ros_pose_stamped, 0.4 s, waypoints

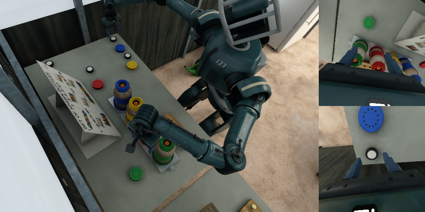R 487 -559 60, -2 0 -100, 88 48 -2, 60. L 508 276 241, 0 0 -100, 52 -86 0, 76. Base. Camera 616 550 996, -24 -47 -85, -95 28 12
right_pose: {position: {x: 0.4869, y: -0.5587, z: 0.0604}, orientation: {x: -0.511, y: -0.860, z: 0.005, w: 0.008}}
right_gripper: {position: 0.0601}
left_pose: {position: {x: 0.5078, y: 0.2762, z: 0.2414}, orientation: {x: -0.963, y: -0.268, z: 0.002, w: 0.001}}
left_gripper: {position: 0.0761}
base: {forward: 0.0000, left: 0.0000, turn_left: 0.000}

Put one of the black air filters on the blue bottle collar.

right_pose: {position: {x: 0.4873, y: -0.5645, z: 0.0198}, orientation: {x: -0.511, y: -0.860, z: 0.001, w: 0.003}}
left_pose: {position: {x: 0.5076, y: 0.2763, z: 0.2412}, orientation: {x: -0.963, y: -0.268, z: 0.002, w: 0.001}}
base: {forward: -0.0001, left: 0.0001, turn_left: 0.000}
